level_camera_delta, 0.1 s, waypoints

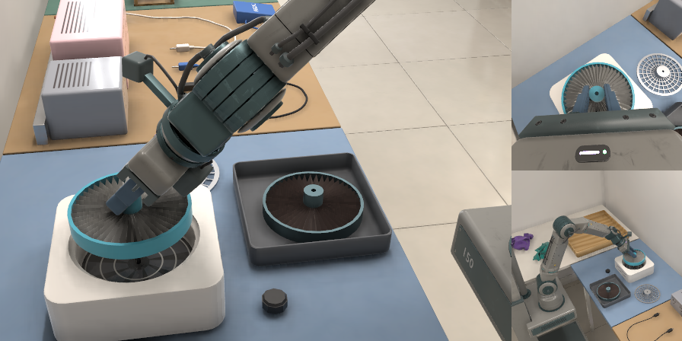R -150 456 606, -60 76 25, 39 0 92, 27. Camera 1392, 0 57 82, 100 0 0

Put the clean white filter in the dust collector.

R500508500500500500490
